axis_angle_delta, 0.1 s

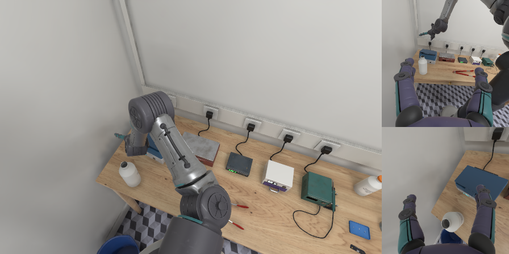R 398 -391 323, 62 -49 -62, -76 -55 -33, 83, tips 0 -50 96, 8 49 97, -8 49 97. L 281 82 424, -7 -99 -14, -100 5 8, 83, tips 0 50 96, 8 -49 97, -8 -49 97. Camera 7 -68 992, 21 -54 -81, -93 -37 0

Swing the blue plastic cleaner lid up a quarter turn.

right position: 0.0 0.0 -2.0; thumb: 0.0 0.0 0.0; index: 0.0 0.0 0.0; middle: 0.0 0.0 0.0
left position: 0.0 0.0 -2.0
